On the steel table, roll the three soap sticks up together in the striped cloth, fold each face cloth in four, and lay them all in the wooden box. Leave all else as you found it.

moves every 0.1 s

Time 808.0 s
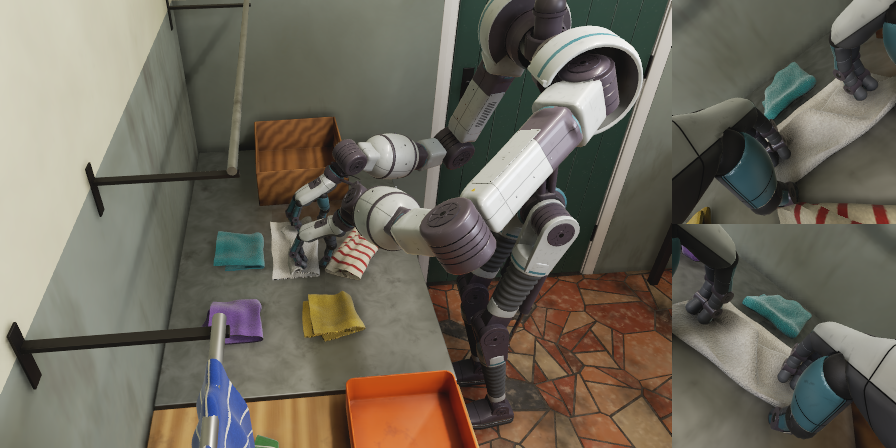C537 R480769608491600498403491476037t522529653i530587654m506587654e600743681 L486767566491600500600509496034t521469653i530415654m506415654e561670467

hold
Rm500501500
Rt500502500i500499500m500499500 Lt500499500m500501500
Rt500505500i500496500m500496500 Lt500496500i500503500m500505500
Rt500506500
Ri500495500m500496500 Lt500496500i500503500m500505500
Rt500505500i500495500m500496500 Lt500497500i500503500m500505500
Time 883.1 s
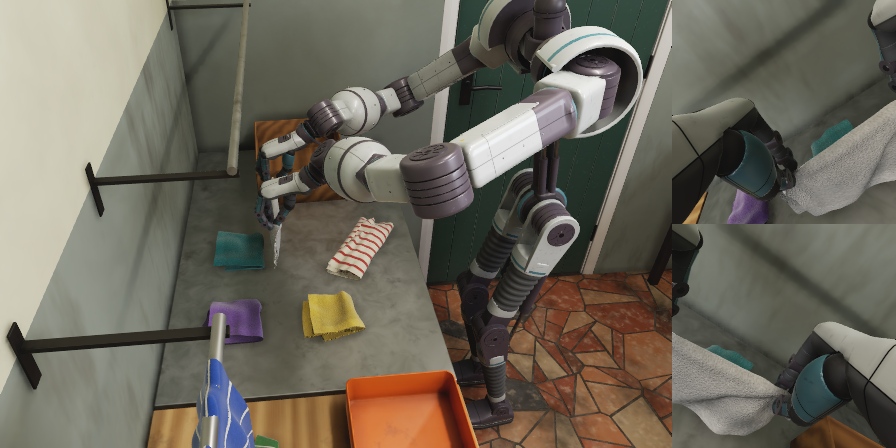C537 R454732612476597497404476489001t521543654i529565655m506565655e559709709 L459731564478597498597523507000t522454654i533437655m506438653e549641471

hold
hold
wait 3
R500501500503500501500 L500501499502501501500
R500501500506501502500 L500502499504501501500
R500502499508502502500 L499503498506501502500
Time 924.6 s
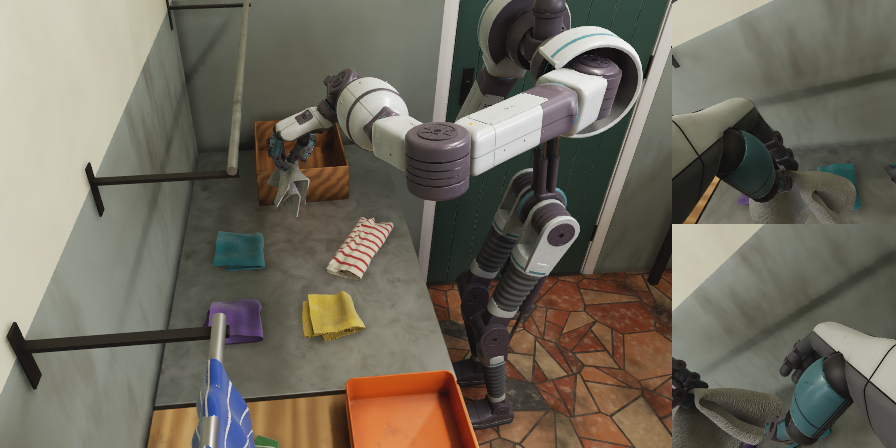C537 R469707610483537409402491515062t521517653i530599655m506599654e603745677 L470689574473595513587518546000t517455653i534440654m505435655e548630471

R503499498498503498500t500494500i500507500m500506500
R504498497497504497500t500491500i500509500m500510500e507502494
R505497496496504497500t500490500i500510500m500510500e507502498
R505496495496504497500e507502498
R505498494495505496500e508503495
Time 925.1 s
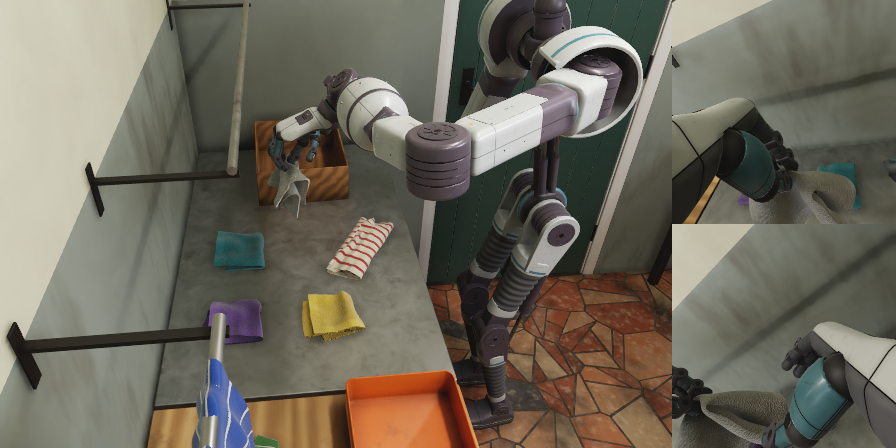C537 R471706608478532408403497522086t521505653i530612655m506611654e606746674 L470690574473596513587518546000t517455653i534440654m505435655e548630471

R505495493495505496500t500498500e508503493
R505497492495505496500e508503491
R505498492496505497500e508503491
R505497492496505497500e507502492
R504497491497504497500e505502493
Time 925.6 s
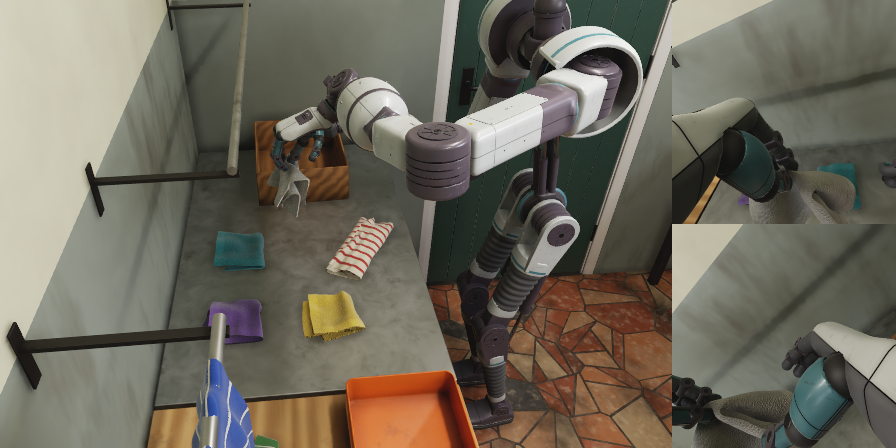C537 R473704604471526408405506531088t521503653i530612655m506612654e610747670 L470689574473595513587518546000t517455653i534440654m505435655e548630471

R503498491497503498500e503501495
R502500491498502499500e502501499 L500501500
R501500491499501499500e499500502
R500500489e497499504
R499501488e495498505
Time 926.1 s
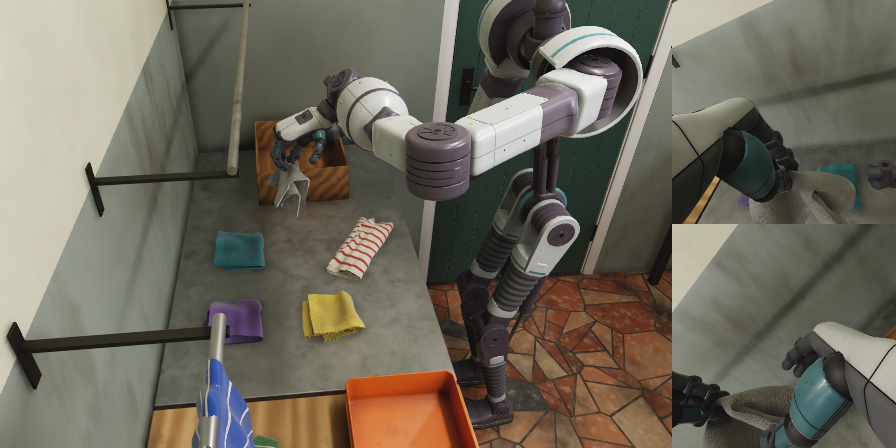C537 R474703599469524408406508533088t521503653i530612655m506612654e610748669 L470689574473595513587518546000t517455653i534440654m505435655e548630471

R497503486e493497508
R495504485e490497512
R494504484e488496513
R494505484e488495513
R494504486e488495511
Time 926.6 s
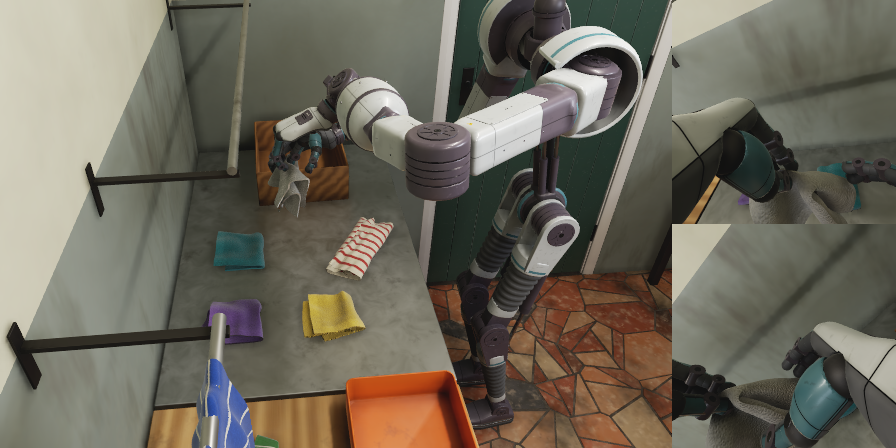C537 R471705591469524408406508533088t521503653i530612655m506612654e605746675 L470689574473595513587518546000t517455653i534440654m505435655e548630471

R494503487e491497503
R496505489e495500496
R497502492e497501494
R498501496e499501496
Re499500498
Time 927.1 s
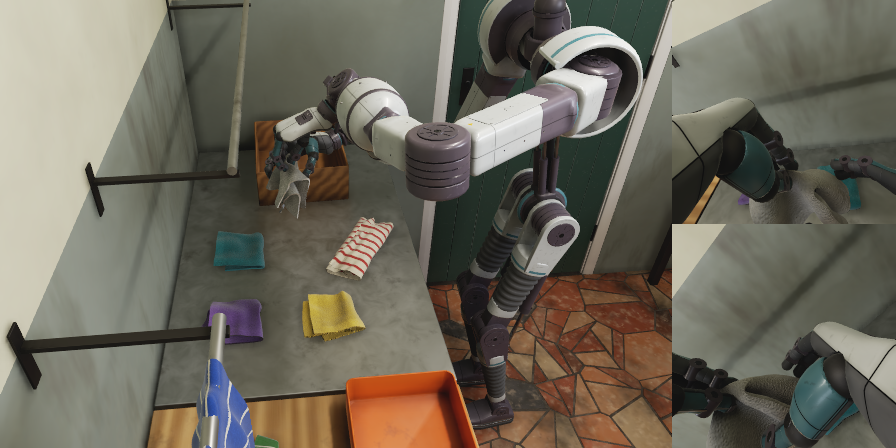C537 R469707587470524408406508533088t521503653i530612655m506612654e602745674 L470690574473596513587518546000t517455653i534440654m505435655e548630471

hold
hold
hold
R500500500
hold
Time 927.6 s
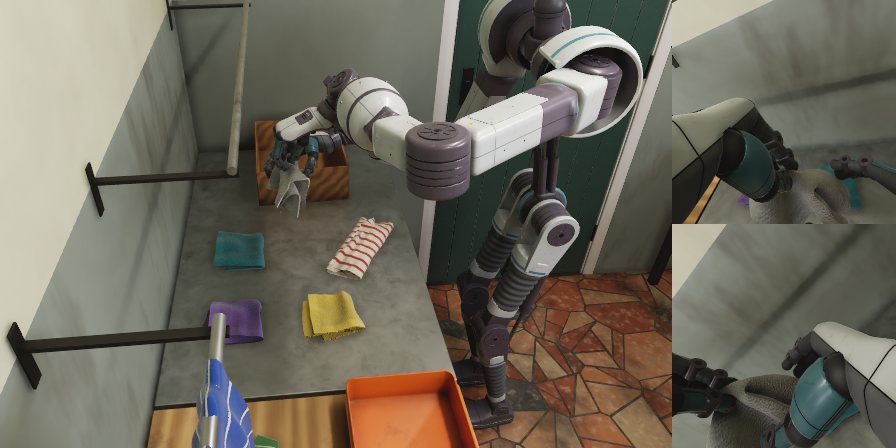C537 R469707587469524408406508533088t521503653i530612655m506612654e602745674 L470690574473595513587518546000t517455653i534440654m505435655e548630471

R500499500
hold
hold
hold
hold
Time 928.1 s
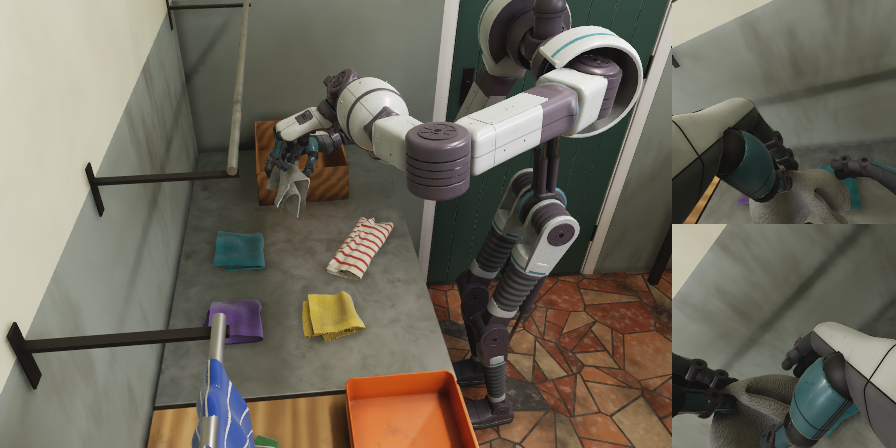C537 R469707587469524408406508533088t521503653i530612655m506612654e602745674 L470690574473595513587518546000t517455653i534440654m505435655e548630471

hold
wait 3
R500500499i500499500m500499500
R500500498t500504500i500496500m500495500
R499500498i500495500
R499501498t500504500i500495500m500495500
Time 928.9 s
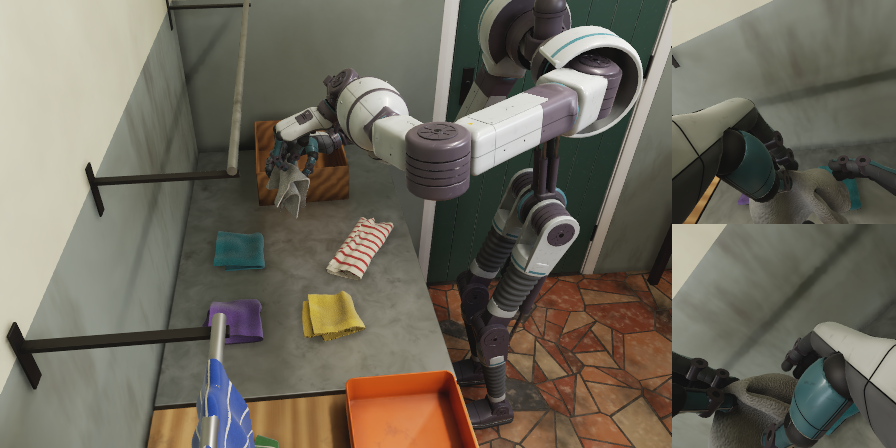C537 R469707586469524408406508533081t521506653i530608655m506608654e602745673 L470690574473595513587518546000t517455653i534440654m505435655e548630471

R499501498t500504500i500495500m500495500
R499501497t500504500i500495500m500495500
Rt500504500i500495500m500495500
Rt500504500i500495500m500495500
Rt500504500i500495500m500495500
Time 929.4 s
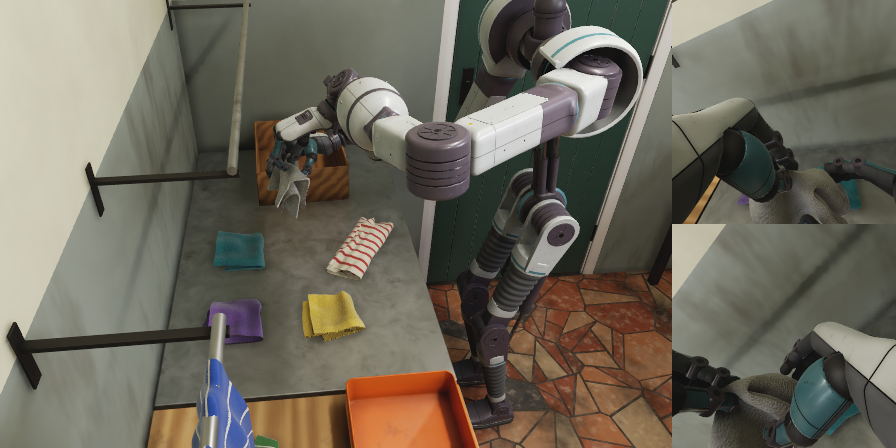C537 R469707585470524408406508533068t521512653i530601655m506600654e602745672 L470690574473595513587518546000t517455653i534440654m505435655e548630471

R500500500t500504500i500495500m500495500
Rt500504500i500495500m500495500
Rt500504500i500495500m500495500
Rt500504500i500495500m500495500
Rt500505500i500495500m500495500
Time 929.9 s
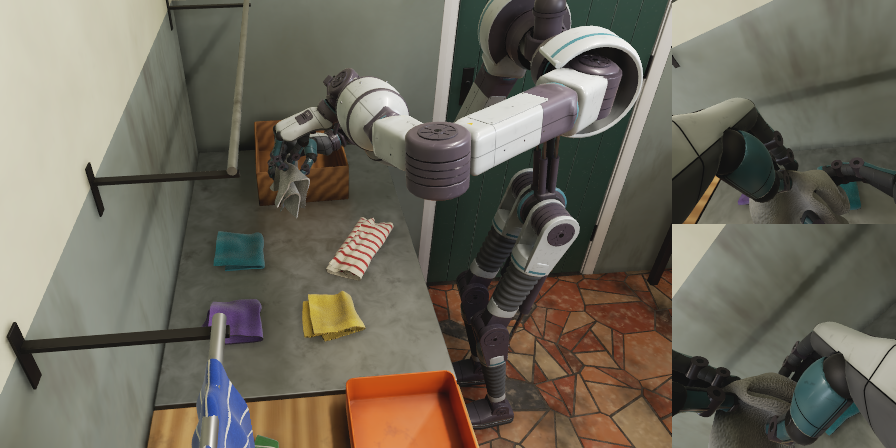C537 R469707585469524408406508533054t521518653i530593655m506592654e602745672 L470690574473595513587518546000t517455653i534440654m505435655e548630471

Rt500505500i500495500m500495500
Rt500505500i500495500m500496500
Rt500505500i500495500m500496500
Rt500505500i500495500m500496500
Rt500505500i500495500m500496500
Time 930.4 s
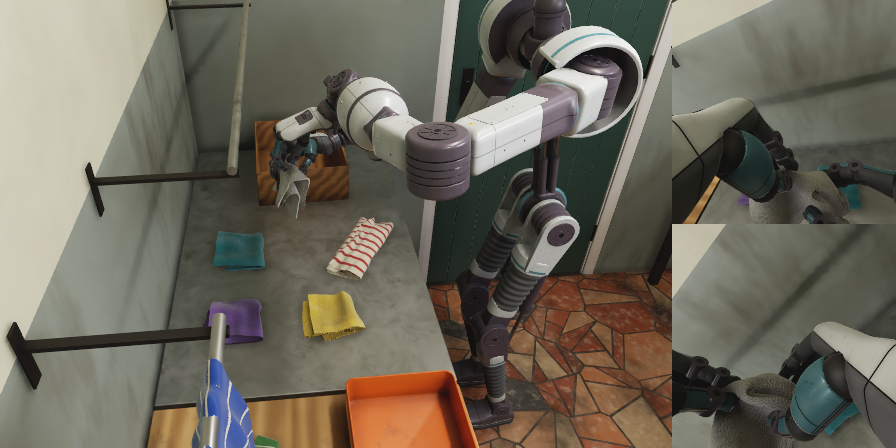C537 R469707585469524408406508533039t521525653i530585655m506585654e602745672 L470690574473595513587518546000t517455653i534440654m505435655e548630471

Rt500505500i500495500m500496500
Rt500505500i500495500m500495500
Rt500506500i500495500m500495500
Rt500506500i500494500m500495500
Rt500506500i500494500m500495500
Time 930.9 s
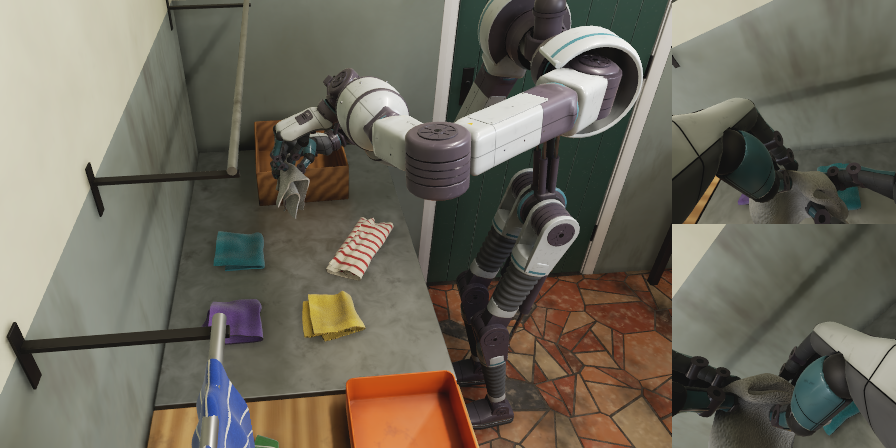C537 R469707585469524408406508533024t522533654i530577655m506578654e602745672 L470690574473595513587518546000t517455653i534440654m505435655e548630471

Rt499506500i500494500m500495500
Rt499506500i500494500m500495500
Rt500507500i500493500m500495500
Rt500508499i500492499m500494500
Rt500504499i500491499m500494500
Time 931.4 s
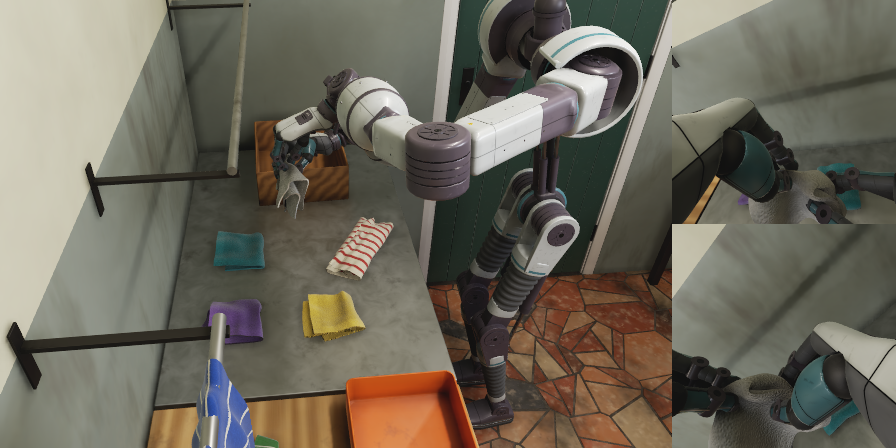C537 R469707585469524408406508533014t522537655i530570656m506572655e602745672 L470690574473595513587518546000t517455653i534440654m505435655e548630471

Ri500496499m500493499
Rm500492499
Rm500493499
Rt499507498i500495498m500498498
Rt500516496i500489496m501496497
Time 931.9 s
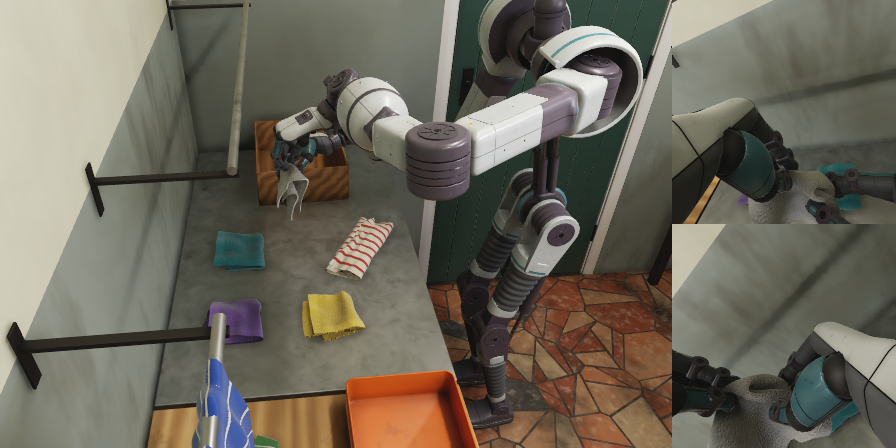C537 R469707585469524408406508533012t522535655i530569656m505566656e602745672 L470690574473595513587518546000t517455653i534440654m505435655e548630471

Rt501525493i499483494m501493496
Rt502530490i499480492m501490495
hold
hold
hold
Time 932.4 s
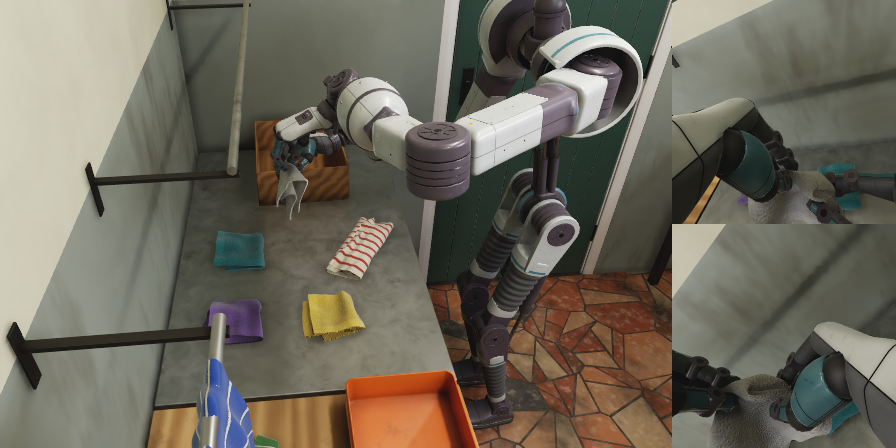C537 R469707585469524408406508533008t523538654i532566655m506567655e602745672 L470690574473595513587518546000t517455653i534440654m505435655e548630471

hold
hold
hold
hold
hold
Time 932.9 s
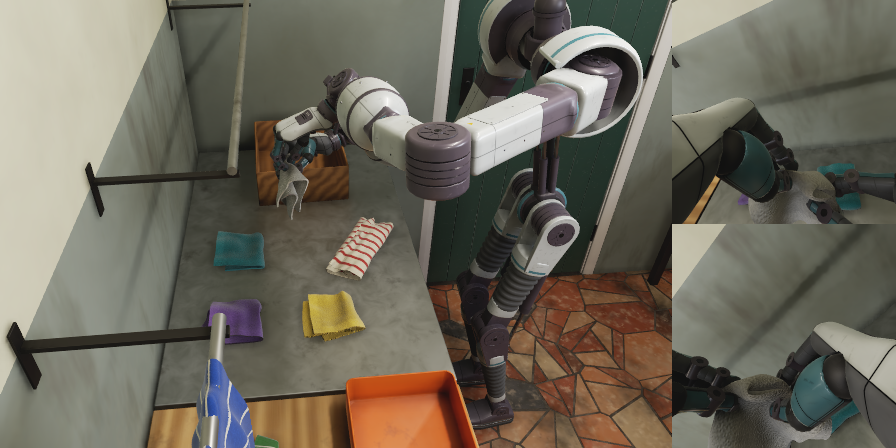C537 R469707585469524408406508533008t523538654i532566655m506567655e602745672 L470690574473595513587518546000t517455653i534440654m505435655e548630471

hold
hold
hold
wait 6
R500500500502500499500 L500501499503500499500
R499500501505500498500 L499503498506499498500
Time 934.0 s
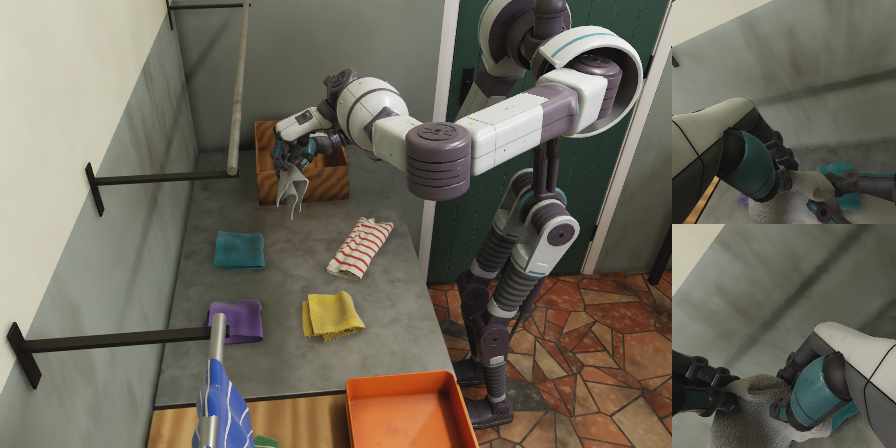C537 R469707585470525408406509533008t523538654i532566655m506567655e601745672 L470690574474595514587517546000t517455653i534440654m505435655e548630471

R499499501509499497500 L498505495509499497500
R499498501511499497500 L497506494511499496500
R499497500513499496500 L496507494513499496500
R498498500514498495500 L497508494514499496500
R498498501515498494500 L497509493515499495500
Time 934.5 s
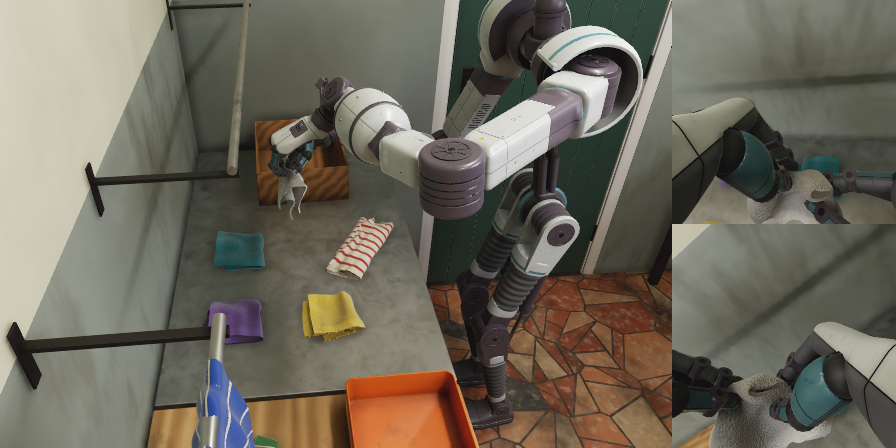C537 R468707586473545415406508533008t523538654i532566655m506567655e592742675 L469693573480592533587501550000t517455653i534440654m505435655e555636464

R498498502516498494500 L496509493516499495500e516510484
R498498501516499494500e467485507 L496510494516499495500e516510485
R497498501516499494500 L497510493516498495500e517512486
R497497501516498495500 L496508493516498495500e516512488
R499499501515498495500 L496509493515499496500e515511489
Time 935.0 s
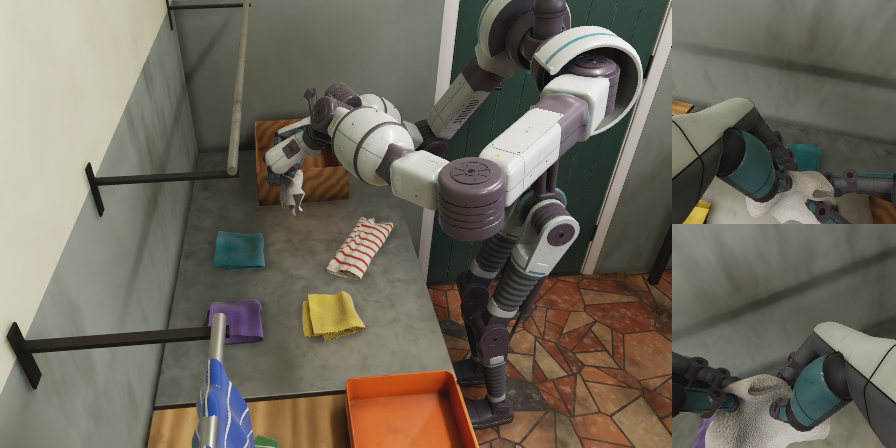C537 R467707587481569431406508534008t523538654i532566655m506567655e575734677 L467697570488581557584478549000t516455653i534440654m505435655e563642457

R499500501513499495500 L498509495513499496500
R498498501511499496500 L498506495511499497500
R498499501509499497500 L498504496509499498500
R499500501506499497500 L498504497506499498500
R500500501504499498500
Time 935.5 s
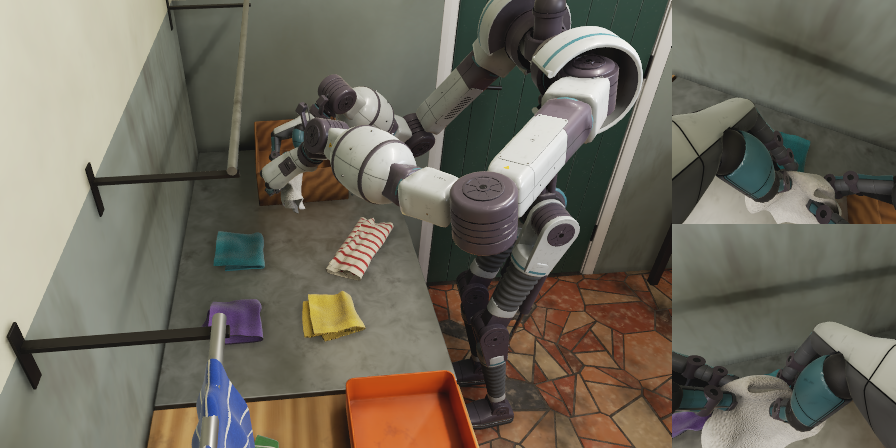C537 R467708588487582444406508534008t523538654i532566655m506567655e565729676 L466701569491570571582464545000t516455653i534440654m505436655e567647454

L499499499501500500500
hold
hold
hold
R500501500 Lt507479493i496511496m501506497
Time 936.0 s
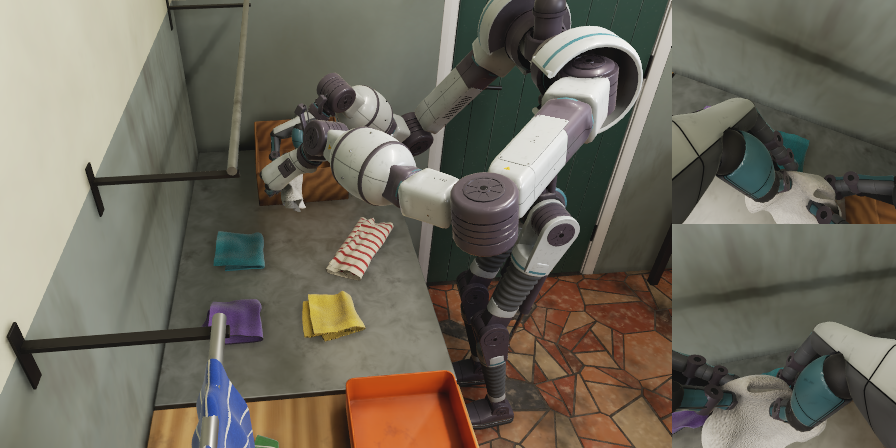C537 R467707588488583445406508533008t523538654i532566655m506567655e564728676 L466701569491569572582464545000t516455653i533440654m505436655e568647453

Lt506495497i496495500m501493499
R500501501501500500500 L500498498t505512500i498478501m501485499
R500501501502500499500 Lt505518500i498475500m500479500
R500500501503500499500 L501498498t503519501i499479499m500484500
R499500501503500499500 L501499499t501509500m500491500
